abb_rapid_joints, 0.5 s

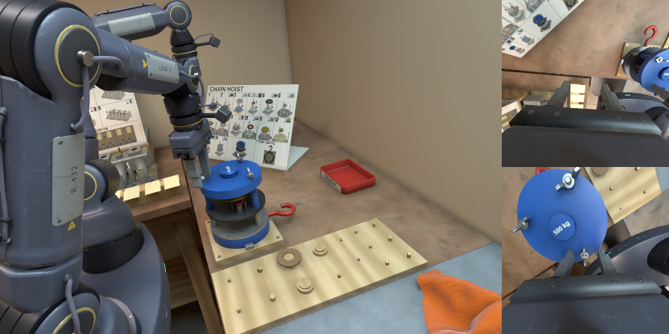R joints -45 32 11 94 -18 72 93, 320 86 201, 0 0 -100, -50 -87 0, 46. L joints -7 0 -11 87 -20 92 -5, 370 346 314, 0 0 -100, 1 -100 0, 62. Torso joints 458. Base. Camera 300 -563 525, 19 87 -45, 95 -28 -16
T_ROB_R: MoveAbsJ [-45.2,32.1,10.8,94.3,-17.9,72.0,93.4], vmax, fine, tool0;
T_ROB_R: g_MoveTo 45.7;
T_ROB_L: MoveAbsJ [-6.7,-0.5,-10.7,86.8,-20.2,91.8,-4.5], vmax, fine, tool0;
T_ROB_L: g_MoveTo 61.6;
Set_torso [458.1];
Set_base [0.0,0.0,0.0];

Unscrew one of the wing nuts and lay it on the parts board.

T_ROB_R: MoveAbsJ [-46.5,26.9,11.5,101.4,-16.8,70.4,95.8], vmax, fine, tool0;
T_ROB_L: MoveAbsJ [-6.8,-0.5,-10.7,86.8,-20.2,91.8,-4.5], vmax, fine, tool0;
Set_base [0.2,0.0,0.0];
